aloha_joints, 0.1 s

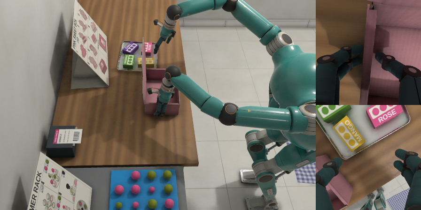R joints 144 71 -110 70 -77 80 -33, 670 -357 925, 22 -15 -96, -54 -84 1, 95, tips 0 -57 145, 12 55 147, -12 55 147. L joints 119 24 -62 48 -114 91 -43, 699 12 825, 25 6 -97, 1 -100 -6, 22, tips 0 21 144, 12 -18 146, -12 -18 146. Torso joints 317. Base. Camera 779 1124 2094, -5 -67 -74, -100 4 3
[2.077, 0.427, -1.078, 0.837, -1.985, 1.596, -0.749, 0.17, 0.000, 0.021, 0.144, 0.012, -0.018, 0.146, -0.012, -0.018, 0.146, 2.509, 1.233, -1.927, 1.217, -1.336, 1.390, -0.568, 0.75, 0.000, -0.057, 0.145, 0.012, 0.055, 0.147, -0.012, 0.055, 0.147, 0.317, 0.000, 0.000, 0.000]

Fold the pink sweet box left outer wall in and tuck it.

[2.036, 0.507, -1.103, 1.048, -2.073, 1.523, -0.624, 0.25, 0.000, 0.024, 0.146, 0.012, -0.023, 0.146, -0.012, -0.024, 0.147, 2.509, 1.234, -1.926, 1.218, -1.336, 1.390, -0.567, 0.75, 0.000, -0.056, 0.145, 0.012, 0.055, 0.147, -0.012, 0.055, 0.147, 0.317, 0.000, 0.000, 0.000]
